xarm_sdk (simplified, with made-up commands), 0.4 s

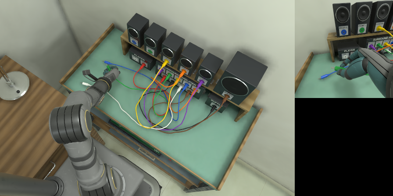R 455 285 117, 37 65 -66, 87 -50 -1, 0, tips 13 31 104, 13 51 105, 6 37 53. Base. Camera 111 -148 1062, 32 21 -92, 56 -83 0
arm.set_servo_cartesian([455.3, 285.1, 116.9, -178.9, -48.4, 59.2])
arm.set_gripper_position(2)
arm.move_thumb(12.8, 31.3, 104.3)
arm.move_index(13.0, 51.0, 105.3)
arm.move_middle(5.9, 37.3, 52.9)
base.move(0.0, 0.0, 0.0)

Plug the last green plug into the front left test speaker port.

arm.set_servo_cartesian([458.6, 252.1, 163.9, -180.7, -47.5, 39.5])
arm.set_gripper_position(1)
arm.move_thumb(13.9, 43.8, 99.5)
arm.move_index(15.0, 38.0, 101.0)
arm.move_middle(5.9, 37.3, 52.8)
base.move(0.1, 0.0, 0.0)
